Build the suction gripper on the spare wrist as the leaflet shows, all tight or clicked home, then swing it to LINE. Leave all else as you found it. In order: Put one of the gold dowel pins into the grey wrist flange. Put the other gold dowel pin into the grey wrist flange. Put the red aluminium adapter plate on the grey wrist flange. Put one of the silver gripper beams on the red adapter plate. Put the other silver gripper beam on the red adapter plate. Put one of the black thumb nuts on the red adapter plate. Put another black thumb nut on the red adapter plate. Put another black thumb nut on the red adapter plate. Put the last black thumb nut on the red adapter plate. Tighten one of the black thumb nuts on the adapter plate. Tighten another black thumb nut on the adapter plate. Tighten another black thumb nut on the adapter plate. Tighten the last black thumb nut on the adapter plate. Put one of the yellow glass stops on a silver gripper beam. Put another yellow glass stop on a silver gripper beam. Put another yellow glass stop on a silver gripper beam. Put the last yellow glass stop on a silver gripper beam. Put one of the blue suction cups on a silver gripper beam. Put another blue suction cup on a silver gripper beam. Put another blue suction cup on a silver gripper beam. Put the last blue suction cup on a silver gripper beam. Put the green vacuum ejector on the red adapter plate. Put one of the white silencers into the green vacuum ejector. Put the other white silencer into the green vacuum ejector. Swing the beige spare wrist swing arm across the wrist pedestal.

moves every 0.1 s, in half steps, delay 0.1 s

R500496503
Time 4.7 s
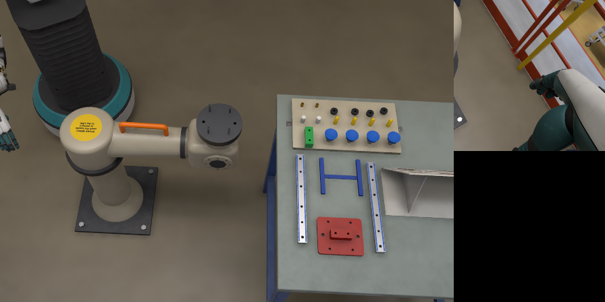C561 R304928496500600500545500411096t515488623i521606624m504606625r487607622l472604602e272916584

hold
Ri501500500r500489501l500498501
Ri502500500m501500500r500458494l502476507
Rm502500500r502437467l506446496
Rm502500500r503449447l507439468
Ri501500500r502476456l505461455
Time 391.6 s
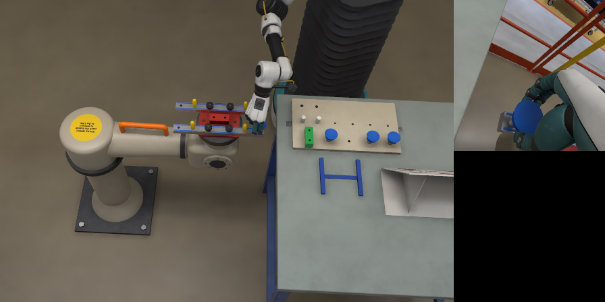C561 R549897492503600501470501405037t515520624i524571625m506572625r490543556l478542551e562849596

Rt500497500i500503500m499503500
Rt500496500i500505500m500505500
R503492503t500491500i500511500m500510500r500498504l500499504
R503474503t501493500i500508500m501508500r500499504l500499503
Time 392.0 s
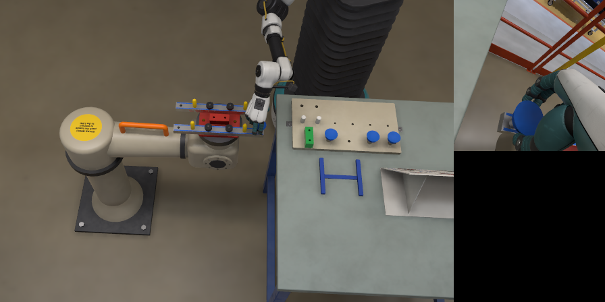C561 R549897492503600501470501405045t514516624i524576625m505576625r490543556l478541551e562849596

R507458502500498500500t501496500m501504500r500498507l501498506
R535460501500492500500m501501500l500500503
R570472498500484500500r500500504l500500503
R602488495500478500500r500500502l500500502
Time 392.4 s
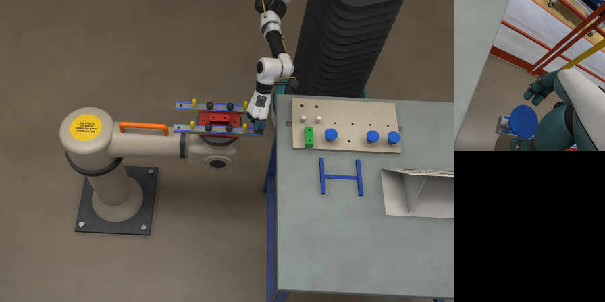C561 R553891492503600501473501404057t515511624i524583625m506583625r490540563l478540556e561848596

R622494494500472500500i500501500m500501500r500500502
R635502493501470502500
R638502491500468503500t500499500r500500502l501500501
R641504491498468501500
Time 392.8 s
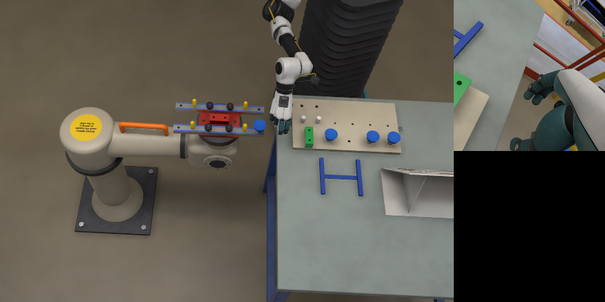C561 R577890491502600501492502400058t515511624i524583625m506583625r490541565l478540558e575858593

R639502492500468500500i500501500m500501500
R641504494500468500500l500499501
R642504492498466501500t500499500
R641504494498468501500
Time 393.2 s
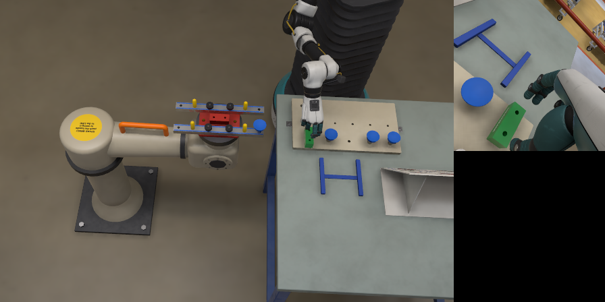C561 R605892489501600501514501401059t515510624i524584625m506584625r490541566l478539559e596866588

R639502492500468500500i500501500m500501500
R639502492500468500500
R641504494500468500500t500499500
R641504494497468500500
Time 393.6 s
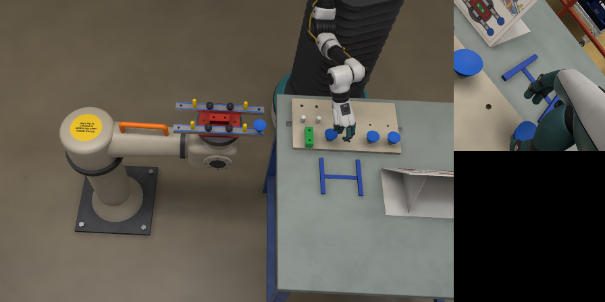C561 R633893487500600501536501407061t515509624i524585625m506585625r490541566l478539560e618866584

R634502495497468500500
R598500497497476500500
R555498499500488500500
R521498503500496500500
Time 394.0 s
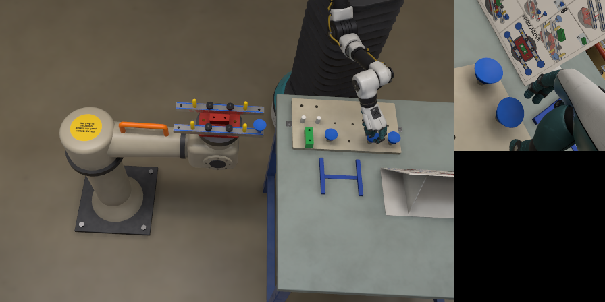C561 R656894485499600500553500415061t515509624i524585625m506585625r490541566l478539560e632863581

hold
hold
hold
hold
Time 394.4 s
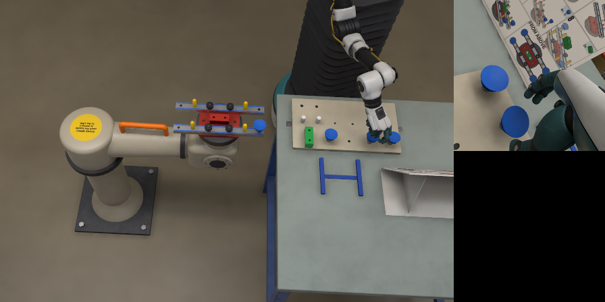C561 R657894486499600500554500416061t515509624i524585625m506585625r490541566l478539560e633863581

R501512502
R501528502
R500538503
R500536503499500498500t500506500i500495500m500495500
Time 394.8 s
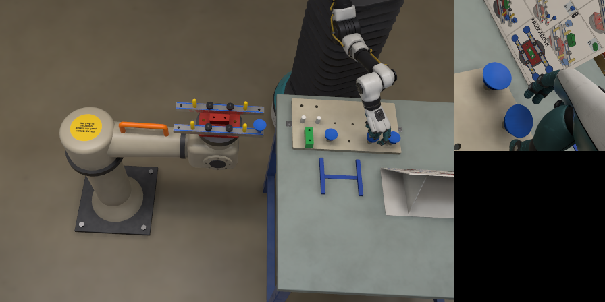C561 R658899485500600500554501416061t515509624i524585625m506585625r490541566l478539560e633863582

R500524503
R503514503i500495500m500495500
Rt500504500i500495500m500495500
Rt500504500i500495500m500495500
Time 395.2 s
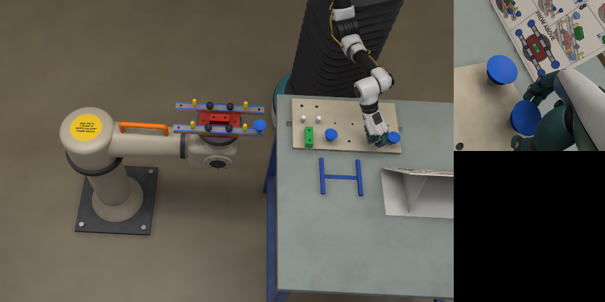C561 R658903485500600500554500416049t515515624i524579626m506579625r490541566l478539560e632864583

Ri500495500m500495500
Rt500504500i500495500m500495500
Rt500504500i500495500m500495500
Rt499500500i500494500m500499500
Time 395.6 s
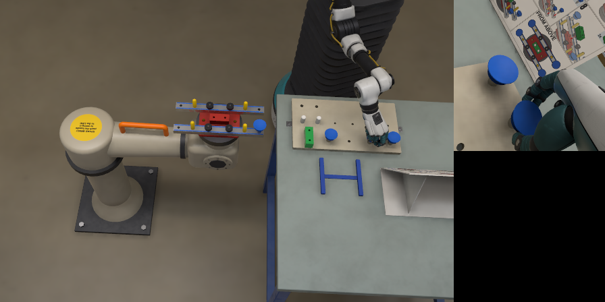C561 R658903485500600500554500416041t515518624i524573626m506574626r490541566l478539560e632864583

Rt500504499i500498499m500498499
Rt501516497i499493498m500493497r500500497l501501498
Rt502527493i498489497m500488496
R500480503t503529492i498487497m499487496r500500497l501501497
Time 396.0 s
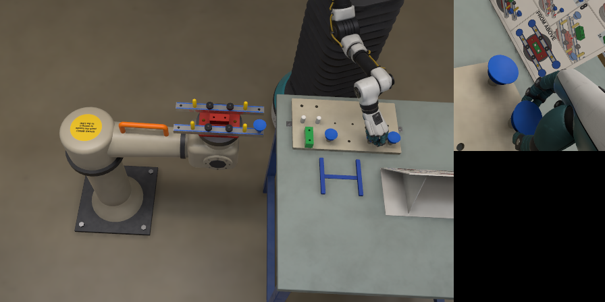C561 R658903485500600500554500416037t515520624i524571625m506572625r490541564l479539558e632864583

R500450503i498486497m499486496r500500497l501500497
R484430506500508500500i498485497r500500497
R455430515500522500500t502527493r500500497l500500498
R423448527501538502500r500500497l500500498
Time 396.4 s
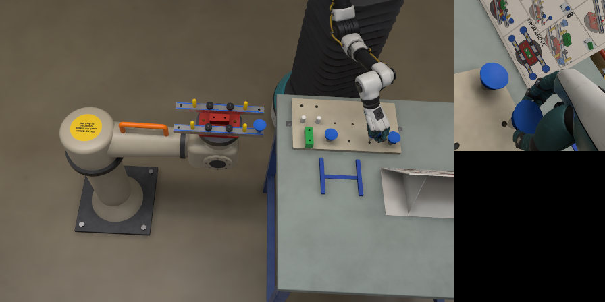C561 R654893486500600500549500413036t516520624i523571625m505572625r490540561l479540555e631864583

R397464534500552500500
R380480539500560500500t502528492r500501497l500501498
R371488541500562500500
R367492542501564502500t502528492i499484496m501485496r500501498l500501498
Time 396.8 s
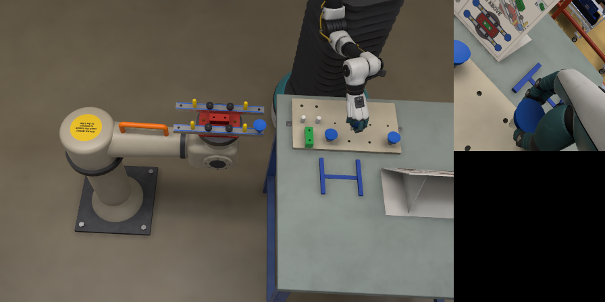C561 R631888493501600499512499401033t516522624i523570625m505570625r490541558l478541553e618870590

R370494542501564502500
R368494541501566502500t501528492r500501498l500501499
R368494541501566502500
R368494541500566500500
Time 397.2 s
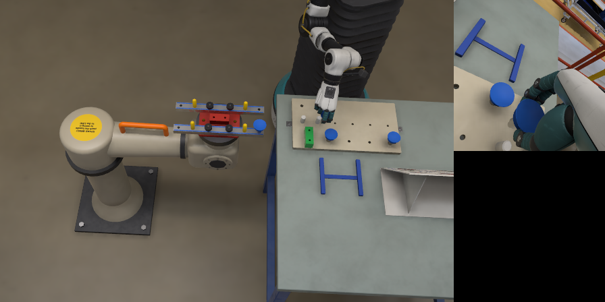C561 R605887501500600500468500405032t515522624i525568625m507570625r490542556l478542551e600872597

R368494541500566500500
R368494541501566502500
R368492541501566502500t503529491i497486496m499486495r500501500
R371494541501564502500
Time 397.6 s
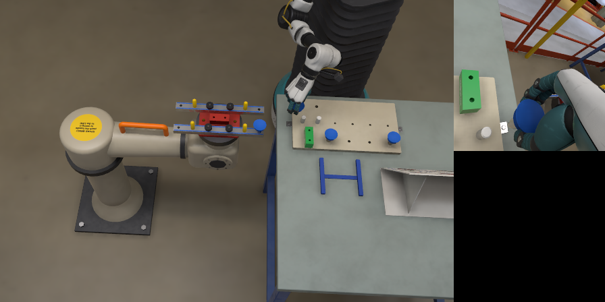C561 R578887509500600500429500429032t514522624i525568625m507570625r490542556l478542551e578865602

R377494539500562500500
R388500536500558500500
R400508532501550502500
R428514524501536502500
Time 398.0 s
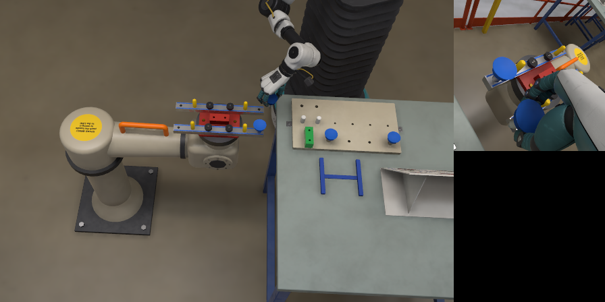C561 R555888516501600500408501462032t515522624i524568625m506570625r490543556l478542551e561854605

R465516512501520502500
R493512504t504529491
hold
hold
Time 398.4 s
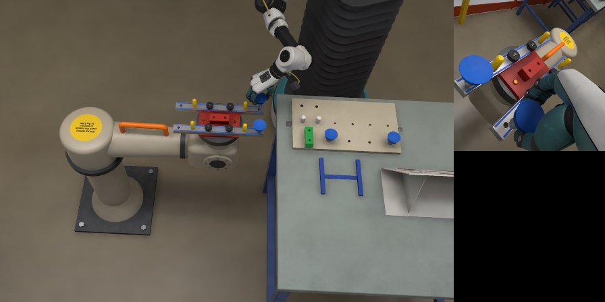C561 R550891518500600500405500470032t515522624i524569625m506570625r490543556l478542551e561853605

hold
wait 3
R503498500
hold
hold
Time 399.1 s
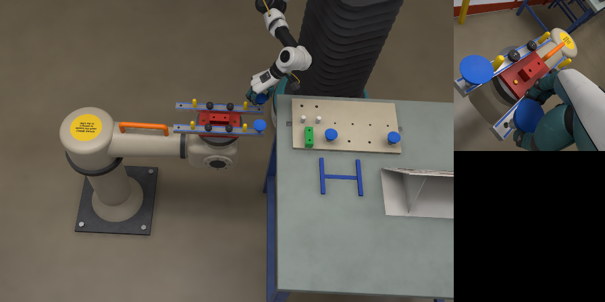C561 R550891518500600500405500470032t516522624i524569625m506570625r490543556l478542551e561854605

hold
R504502499498500504500
R509508498497498508500
R510514499
R506514500498500504500
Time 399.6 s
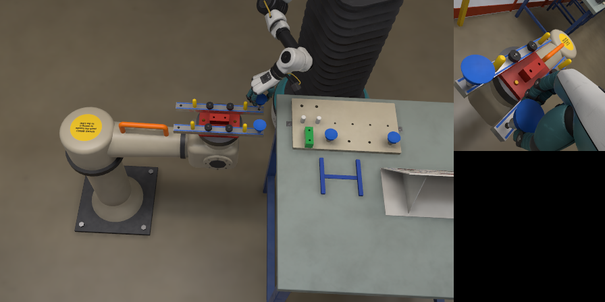C561 R550893517497600499405497469032t516522624i524569625m506570625r490543556l478542551e564857605

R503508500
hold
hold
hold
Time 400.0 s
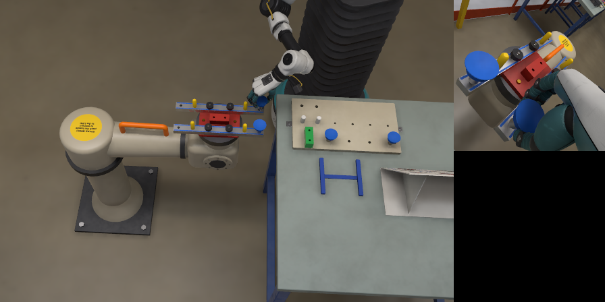C561 R551894517496600499405496470032t516522624i524569625m506570625r490543556l478542551e565858605

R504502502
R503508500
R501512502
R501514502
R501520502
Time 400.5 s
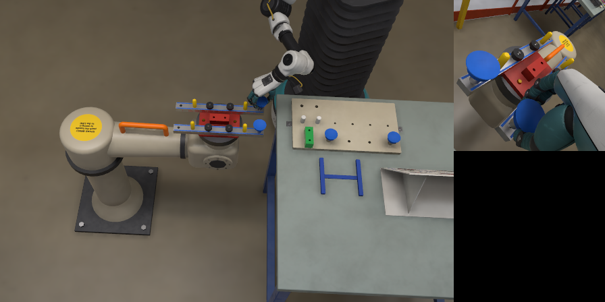C561 R551895517496600498405495470032t516522624i524569625m506569625r490543556l478542551e566858605

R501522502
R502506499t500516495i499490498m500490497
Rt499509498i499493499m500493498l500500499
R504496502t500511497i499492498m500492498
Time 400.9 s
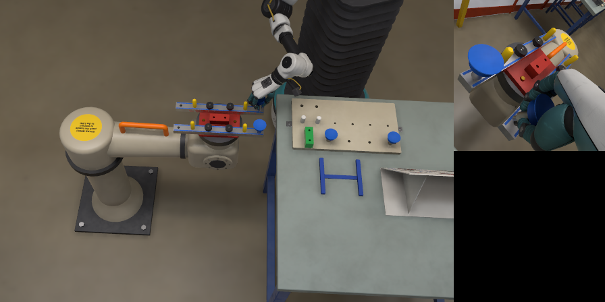C561 R551899517496600499405496470009t517537621i524560624m506562623r490543556l478542551e568860606

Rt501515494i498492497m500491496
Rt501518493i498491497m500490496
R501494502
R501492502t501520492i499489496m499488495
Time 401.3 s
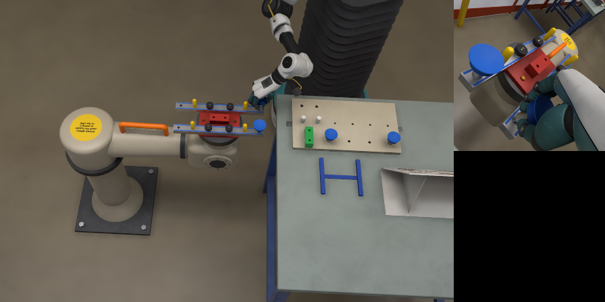C561 R551899517496600499405496470010t517536622i523560624m506561624r490543556l478542550e568860606

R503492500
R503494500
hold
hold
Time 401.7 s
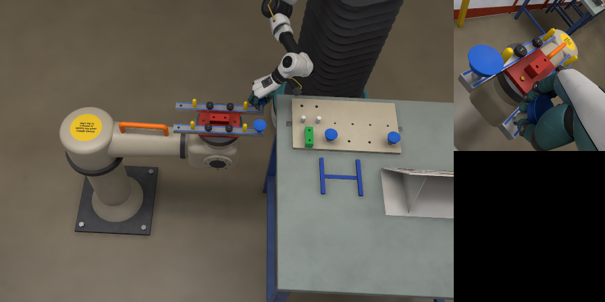C561 R551898517496600499405496470008t517536622i524559624m505561624r490543556l478542550e567860606

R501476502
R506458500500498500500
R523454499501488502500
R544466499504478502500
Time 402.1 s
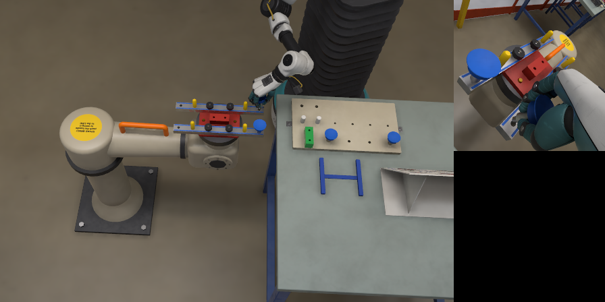C561 R551893517496600499405496469008t517536622i524559624m505561624r490543556l478542550e565858605

R573478495505464503500
R595490494504452505500
R615498492505442506500
R624502493505436506500
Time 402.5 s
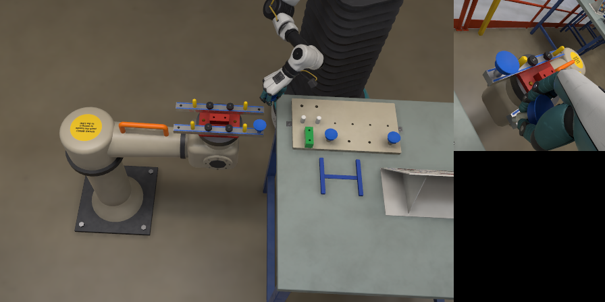C561 R566890516493600500417495444008t517536622i524559624m505561624r490543556l478542550e575865607

R627502487505434506500
R628504479505432509500
R625504470504432510500
R623504464501432510500t502519492i498492498m500487494
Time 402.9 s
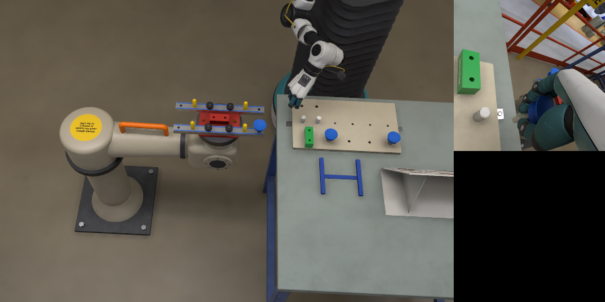C561 R591891513488599500451494413007t517537622i524557623m505561624r490543556l478542550e596875607

R619504457499430508500
R617506448499430508500
R610506441499432508500
R605506438497436508500
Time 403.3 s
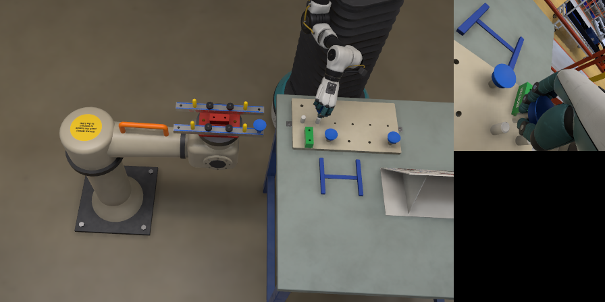C561 R615893503482598494496493400007t517537622i524557624m505561624r490543556l478542550e614876602

R598512438495438507500
R587520445497444505500
R569534458497456503500
R550544469497468503500
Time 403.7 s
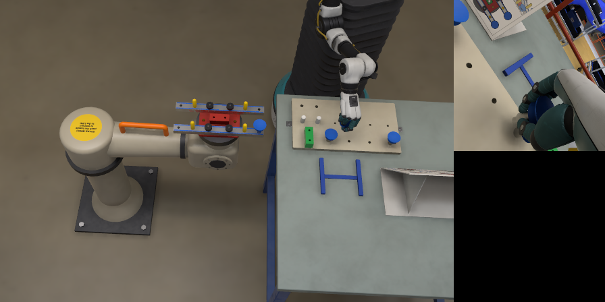C561 R633896491482597485536492407007t517537622i524557624m505561624r490543556l478542550e623872595

R527540485498482501500
R507524496
R500510503
Rt500512496i498495498m501490495
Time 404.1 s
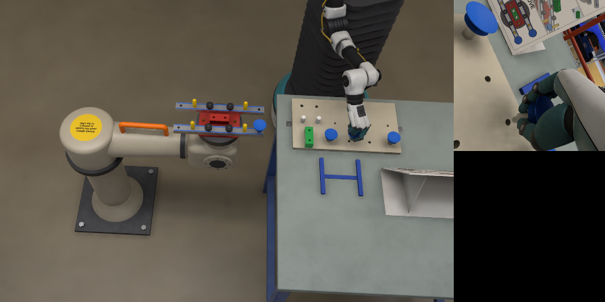C561 R638903487483597482546492412007t517537622i524557624m505561624r490543556l478542550e624872594

hold
Ri498496498
Rm500490496
hold
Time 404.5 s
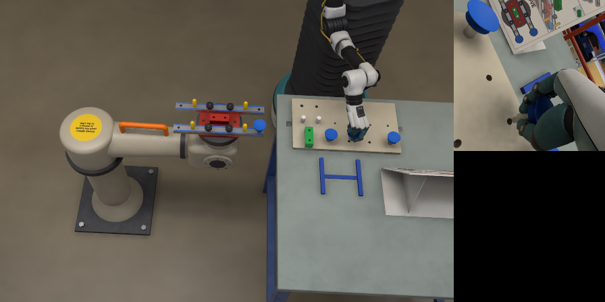C561 R638904487483597482546492412008t517536622i523558624m506561624r490543556l478542550e624872594

hold
R498496504
hold
hold
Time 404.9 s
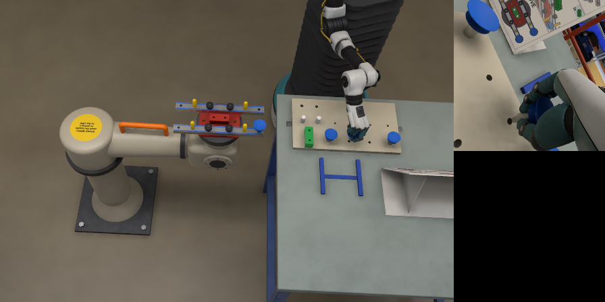C561 R638904487483597482546492412009t517536622i523558624m506561625r490543556l478542550e624872594

hold
R505502503498500504500
R507508505497500508500
R505514503
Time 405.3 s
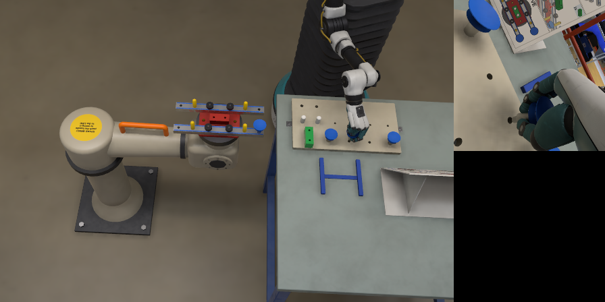C561 R638905488480596481546492412009t517536622i523558624m506561625r490543556l478542550e625872595

R504512502497500503500
R501506502498500501500
Rt499512496i499496499m500489495
hold
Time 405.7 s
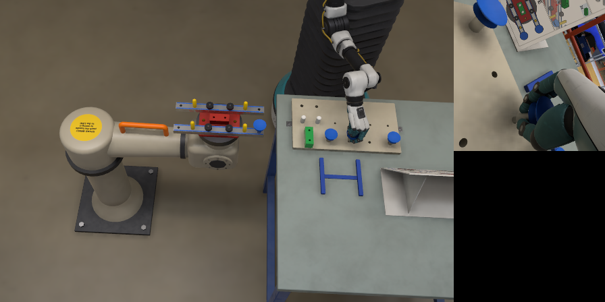C561 R638907488479596480547492412009t517536622i523558624m506561625r490543556l478542550e626872595

hold
R503492503
R503488503
R501488502
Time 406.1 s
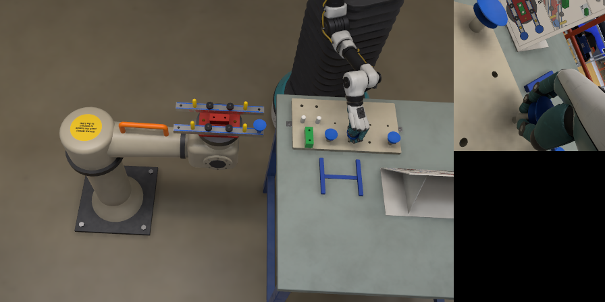C561 R639906488479596480547492412009t517536622i523558624m506561625r490543556l478542550e626872595

hold
hold
hold
R500496500501500502500
R499500498
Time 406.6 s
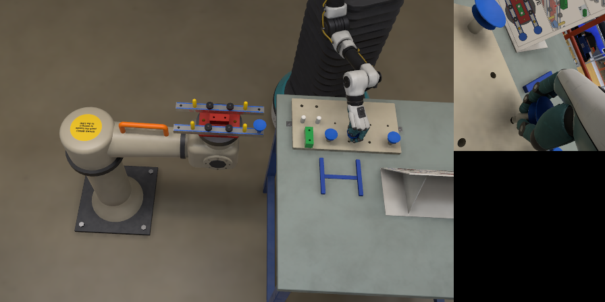C561 R638906487479596480547492412009t517536622i523558624m506561625r490543556l478542550e626872595

R500504500501500502500
R501508502
hold
hold
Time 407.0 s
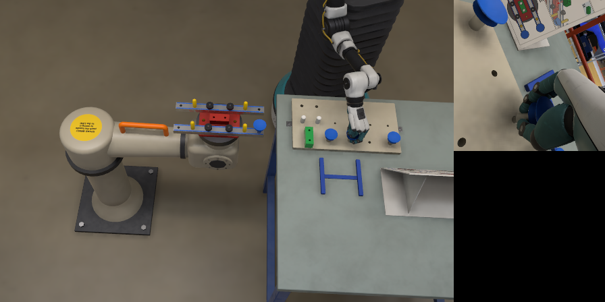C561 R638907487478596481547493412009t517536622i523558624m506561625r490543556l478542550e626872594

Ri500497499m500489494
hold
hold
R501502502
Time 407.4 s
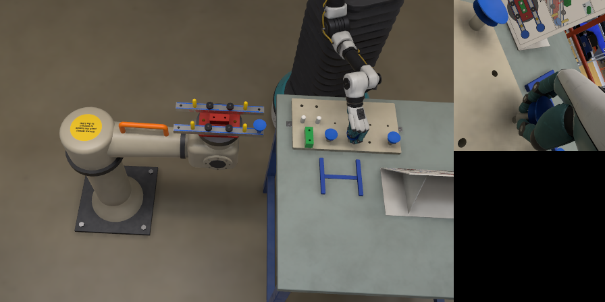C561 R638907487478596481547493412009t517536622i524558624m506561624r490543556l478542550e626872594

R501506502
R501510502
R500510503
hold
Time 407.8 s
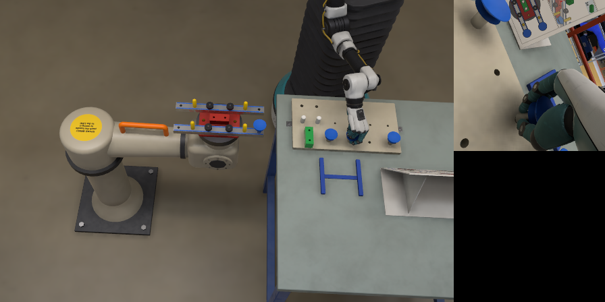C561 R638909487478596481547493412009t517536622i524558624m506561624r490543556l478542550e626872595

hold
hold
Rt499510497i499498500m500491496
Rt500503499i500499500m500497499
Rt500499500i500501500m500501500
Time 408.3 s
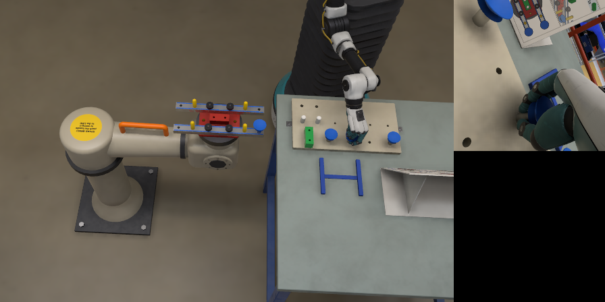C561 R638910487478596481547493412009t517536623i524558624m506562625r490543556l478542550e626872595

Rt500497500i500503500m500503500
Rt500495500i500505500m500505500
Rt499481501i501518501m500518500r500498503l501498502
Rt498476501i500524501m500521500r500498506l501498505
